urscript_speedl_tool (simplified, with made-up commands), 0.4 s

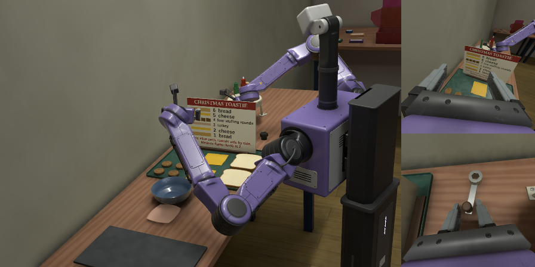R 6 808 1859, -64 75 19, 29 0 96, 37. L -115 579 1492, 7 27 96, 99 13 -10, 94. Base. Camera 844, -4 41 91, 100 9 0

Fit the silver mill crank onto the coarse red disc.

right: speedl(in_tool([0.000, 0.000, 0.000, 0.00, 0.00, 0.00]), a=5)
right: rq_move(255)
left: speedl(in_tool([0.000, 0.000, 0.000, 0.00, 0.00, 0.00]), a=5)
left: rq_move(0)
set_base([0.000, 0.000, 0.000])
